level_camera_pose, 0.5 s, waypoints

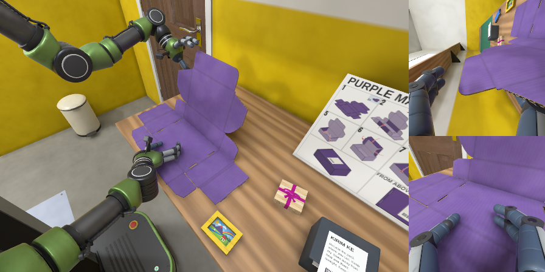R -152 531 473, 39 38 84, 92 -14 -36, 60, tips 0 -39 146, 12 38 146, -12 38 147. L -45 299 673, 69 8 -72, 1 99 12, 115, tips 0 67 145, 12 -65 147, -12 -65 146. Base. Camera 1371, -2 71 70, 100 3 0
R462633368539538584592486464060t500500500i500500500m500500500 L489575418569508428501599512115t500500500i500500500m500500500 B500500500

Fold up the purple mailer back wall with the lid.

R462635368539539583592484464072t500488501 L470580398565522427489597519115
